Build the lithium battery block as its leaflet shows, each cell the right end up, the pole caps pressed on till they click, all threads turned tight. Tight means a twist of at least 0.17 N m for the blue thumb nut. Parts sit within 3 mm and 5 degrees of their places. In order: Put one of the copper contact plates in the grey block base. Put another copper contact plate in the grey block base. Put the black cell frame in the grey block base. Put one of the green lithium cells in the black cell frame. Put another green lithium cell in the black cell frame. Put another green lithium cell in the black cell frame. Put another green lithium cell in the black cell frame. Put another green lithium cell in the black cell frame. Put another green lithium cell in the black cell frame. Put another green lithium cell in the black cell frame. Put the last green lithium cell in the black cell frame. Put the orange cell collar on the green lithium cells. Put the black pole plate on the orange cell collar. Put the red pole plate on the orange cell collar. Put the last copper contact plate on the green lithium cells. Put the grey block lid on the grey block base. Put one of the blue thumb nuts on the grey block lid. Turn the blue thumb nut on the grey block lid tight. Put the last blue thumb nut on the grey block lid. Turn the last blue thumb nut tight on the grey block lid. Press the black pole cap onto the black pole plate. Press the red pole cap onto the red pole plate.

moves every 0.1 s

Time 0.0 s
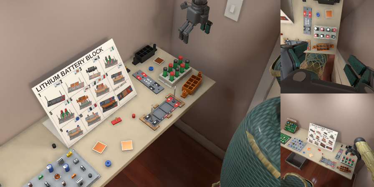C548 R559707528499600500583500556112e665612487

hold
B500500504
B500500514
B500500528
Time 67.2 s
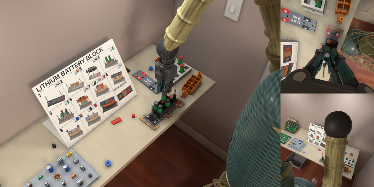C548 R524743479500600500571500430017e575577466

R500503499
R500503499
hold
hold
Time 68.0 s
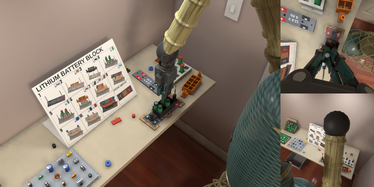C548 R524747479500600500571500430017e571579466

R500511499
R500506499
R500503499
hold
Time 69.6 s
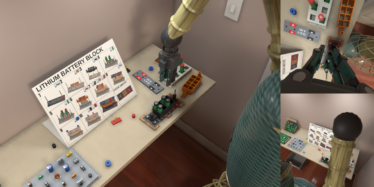C548 R529739495500600500571500430026e582575473

R516513548
R516514548
R515513545501499500500
R512511536
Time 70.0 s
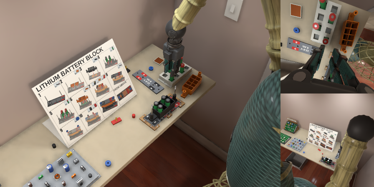C548 R535745515500600499572500431026e585580489

R508508527
R505505515
R503503507
hold
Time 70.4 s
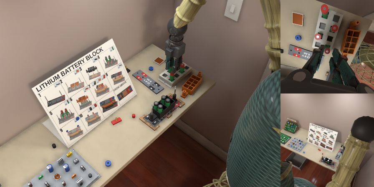C548 R537747521500600500572500431026e585582494

hold
hold
hold
hold
R499507499
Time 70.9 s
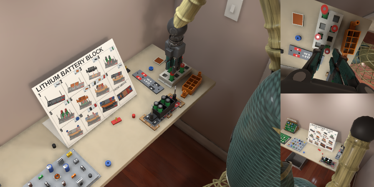C548 R537747521500600500572500431026e585582494

R499514499e490509508
R499515499e490509509
R500512499
R501508499
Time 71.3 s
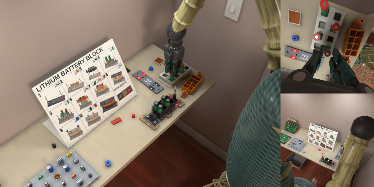C548 R537752521500600500572500431026e580585497

R500504499
hold
hold
R500500500500500500482
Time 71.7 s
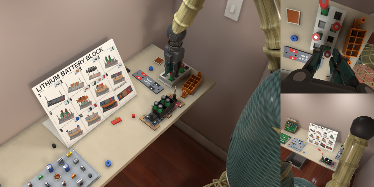C548 R537754520500600500572500431026e579586497

hold
hold
hold
R500498499
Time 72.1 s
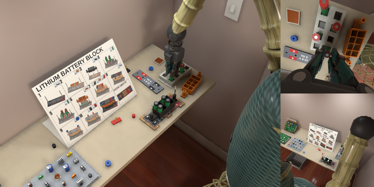C548 R537754521500600500572500431017e579586497

R500488499
R500475499
R499464495
R498459489
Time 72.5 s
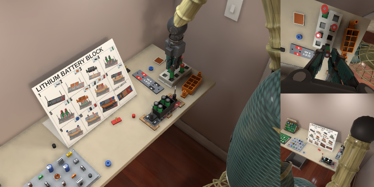C548 R537743519500600500572501431017e586581493

R494464478e522481474
R491473467e513485472
R489483459e502489470
R487489453e496491469
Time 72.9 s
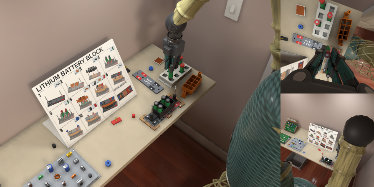C548 R534733507500600501572501431017e592573480

R486492449499501500500e495493468
R486492449e495494469
R487493451e496495471
R488495454e495496474
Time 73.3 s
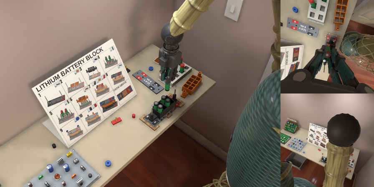C548 R528729485500600501571500430017e590570464

R489505459e488501480
R490515466e480506487
R493522479e476509496
R497523490e477510503
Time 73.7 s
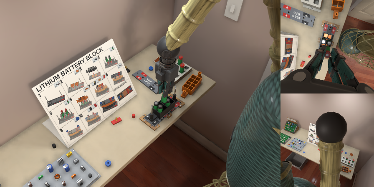C548 R524735470500600500571500430017e582572457

R500517496e484508506
R500510499
hold
hold
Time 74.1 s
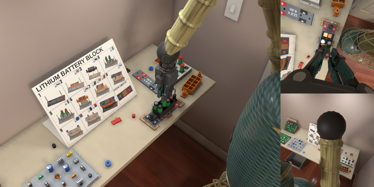C548 R524739470500600500571500430017e577574458

hold
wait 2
R500504500
R501508500
R500508500
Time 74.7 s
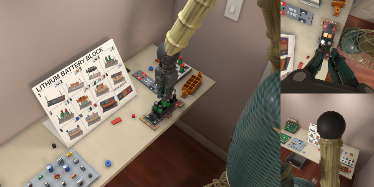C548 R524741470500600500571500430017e576575459

R500506500
R500504499
R500503499500501501500
R500501500
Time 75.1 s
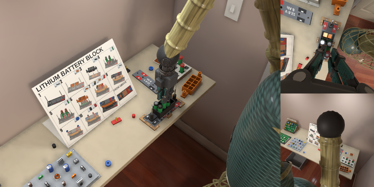C548 R524743470500600500571500430017e573576459

R500500500500500500500
hold
hold
R500507500
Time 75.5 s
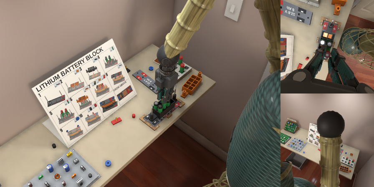C548 R524743470499600500571500430017e573576459

R500514500
R500515500
R500511500
R501507499
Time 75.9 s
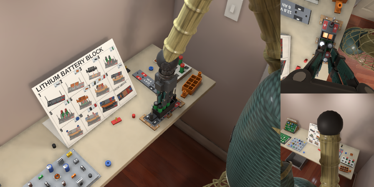C548 R524749470500600500571500430017e568580460

R501504499
hold
R500500500500500500510
R500500500500500500509
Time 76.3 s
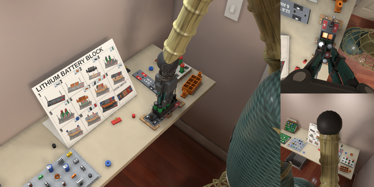C548 R524750470499600500571500430018e567580460

hold
hold
R500498500
R500488500
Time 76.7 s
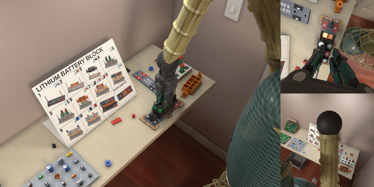C548 R524750470500600500571500430026e567580460

R500477503
R503470511e532484505
R505472521
R506484532
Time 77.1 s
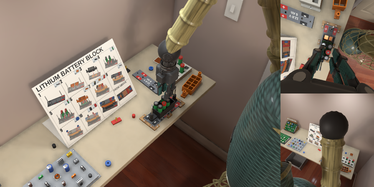C548 R525739475499600500571501430026e579574462

R507497540
R508505546
R510508551
R511509553501499500500e504510537
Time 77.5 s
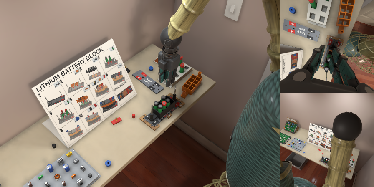C548 R529739494499600499571500430026e582576475

R511510553e505511538
R510510553
R510510553501500499500
R509509550
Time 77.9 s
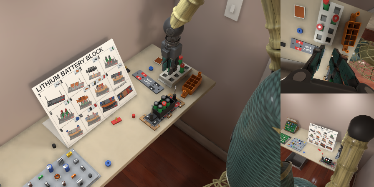C548 R532743514499600499572500430026e585581492

R509509546e506512529
R508507537
R505505527
R502503515
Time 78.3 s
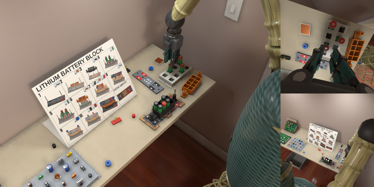C548 R536747533500600499572500430026e588585503

R501502507
hold
hold
hold
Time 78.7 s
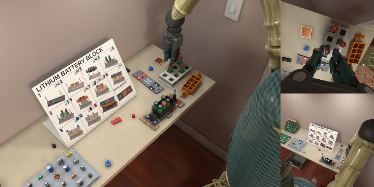C548 R536747536500600500572500430026e588586504

hold
hold
R500507499500499500500
R500514498
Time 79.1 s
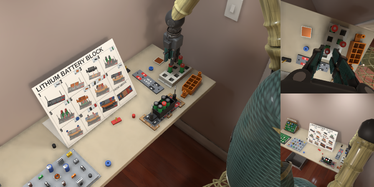C548 R536748536500600500572500430026e587586504

R499515499
R499511499
R500507499
R500504500
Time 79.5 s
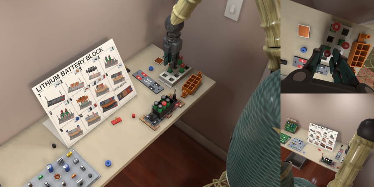C548 R536754535500600500572500431026e583589506

hold
hold
R500500499500500500482
hold
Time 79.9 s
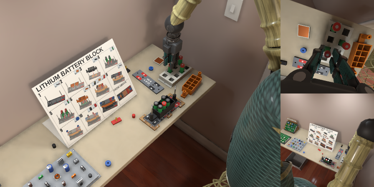C548 R536754535500600500572500431026e582590506

hold
hold
R500498500
R500488500
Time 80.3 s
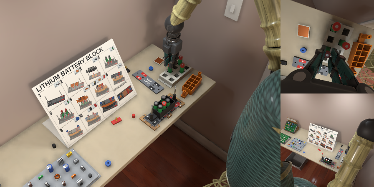C548 R536754535500600500572500431018e583590506

R500475499e518486490
R499464495e524480484
R498460489e524478478
R494465478e516479473
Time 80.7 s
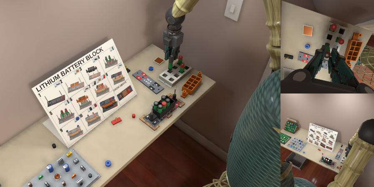C548 R536741533500600500572500431018e592582499

R490473468e507483470
R488483459500501500500e498487469
R487490453e493490470
R486493450e491491469
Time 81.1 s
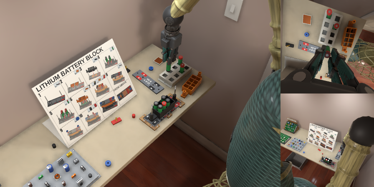C548 R531732517500600501572501430018e592575485

R485493449e492493469
R485494447e493493469
R485494447e493494469
R486494450e494495471
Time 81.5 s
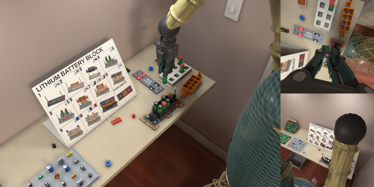C548 R526730497500600501572501430018e588572470

R486496454499501500500e493497474
R488506461
R490517468
R494523479
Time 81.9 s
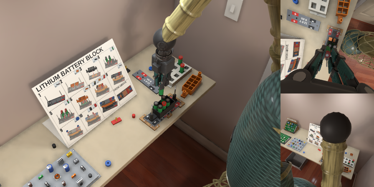C548 R521732477500600501571500430018e582572459

R497523490
R499516497
R500509499
hold
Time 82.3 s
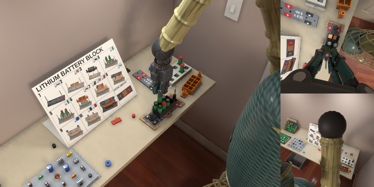C548 R520739474500600500571500429018e575576460

R500501500
hold
hold
hold
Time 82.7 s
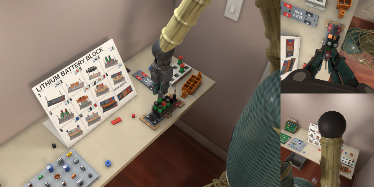C548 R520740475500600500571500429018e575576460

R500499499
hold
hold
R500503500500499501500
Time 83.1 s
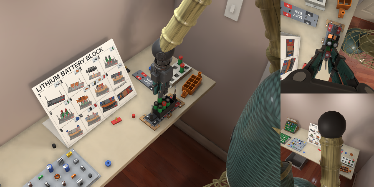C548 R520740474500600500571500429018e575576460

R500506499
R500507499
R500506499
R500504500
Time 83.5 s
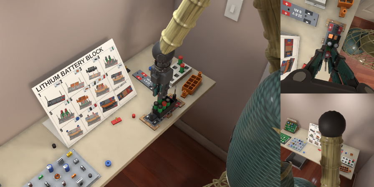C548 R520742474499600500572501430018e572577461

R501503500
hold
hold
hold
